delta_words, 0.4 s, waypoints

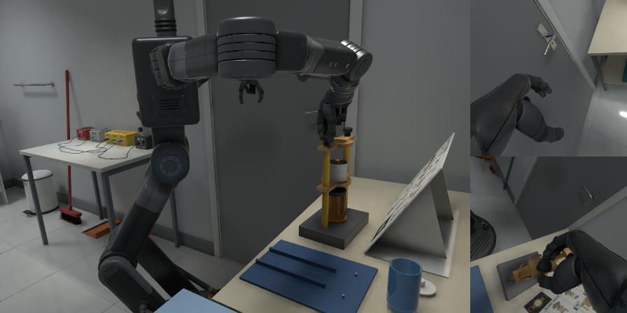R 240 196 868, 0 100 0, -1 0 100, 34, tips 15 22 124, 24 71 125, 6 72 126, -10 40 66, -21 39 60. L 65 159 1540, 0 100 0, -97 0 -24, 70, tips 15 -4 124, 24 -89 126, 6 -90 126, -10 -40 66, -22 -39 59. Base. Camera 503, -1 27 96, 100 5 0

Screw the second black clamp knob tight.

R left 1 up 1 near 1 tipaway 0 open 1t500499500i500500499m500500500r500501500l501500500 L left 1 tipaway 0 open 1t500500500i500500500m500500500r500500499l500500500 B500500500
